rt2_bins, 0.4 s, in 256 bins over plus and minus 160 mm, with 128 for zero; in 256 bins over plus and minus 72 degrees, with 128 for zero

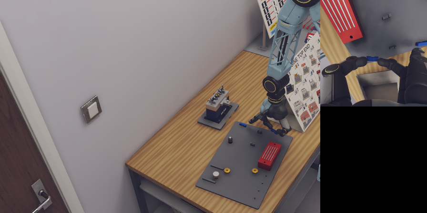R 498 -45 53, 0 0 -100, 98 -20 0, 26, tips 0 -29 158, 30 110 169, 0 20 160, -30 107 170. Camera -174 1180 1424, 58 -50 -65, -73 -66 -14

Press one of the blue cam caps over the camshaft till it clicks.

0 182 137 190 128 127 137 237 128 129 128 128 125 130 128 127 128 128 122 131
